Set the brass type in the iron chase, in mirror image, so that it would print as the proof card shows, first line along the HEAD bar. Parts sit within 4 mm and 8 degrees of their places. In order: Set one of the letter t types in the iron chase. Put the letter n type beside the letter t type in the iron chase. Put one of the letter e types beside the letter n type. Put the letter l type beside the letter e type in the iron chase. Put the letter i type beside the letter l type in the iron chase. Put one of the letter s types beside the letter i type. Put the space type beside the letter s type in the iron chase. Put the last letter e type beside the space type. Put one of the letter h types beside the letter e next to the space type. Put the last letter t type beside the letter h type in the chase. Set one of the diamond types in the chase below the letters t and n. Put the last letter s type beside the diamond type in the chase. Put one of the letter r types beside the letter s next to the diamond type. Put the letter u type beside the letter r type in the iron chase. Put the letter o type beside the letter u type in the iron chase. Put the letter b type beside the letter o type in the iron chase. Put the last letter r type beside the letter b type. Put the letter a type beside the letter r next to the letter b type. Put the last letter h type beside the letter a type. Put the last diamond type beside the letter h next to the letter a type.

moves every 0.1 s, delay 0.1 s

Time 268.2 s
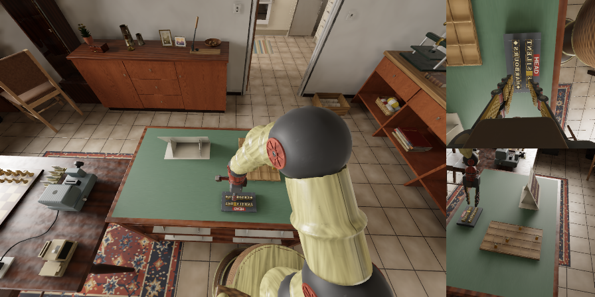C554 R522711328499600501498501400045e538550281

R521489493499500499540
R511494496499500499540
R504497498500500499537
hold
R501499499
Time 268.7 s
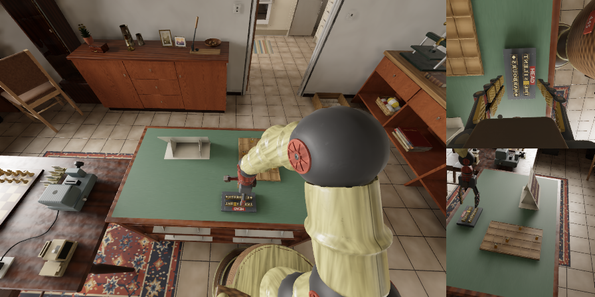C554 R528708326500600500497500400090e541547278

hold
hold
hold
hold
hold
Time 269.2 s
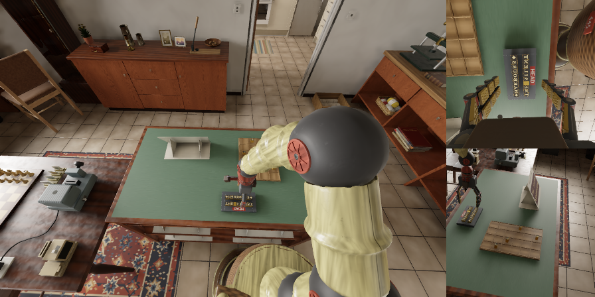C554 R528709326500600500497500400100e541547278

hold
hold
hold
hold
hold
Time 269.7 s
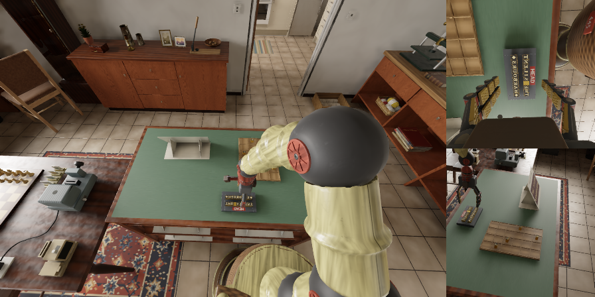C554 R528709326500600500497500400100e541547278

done
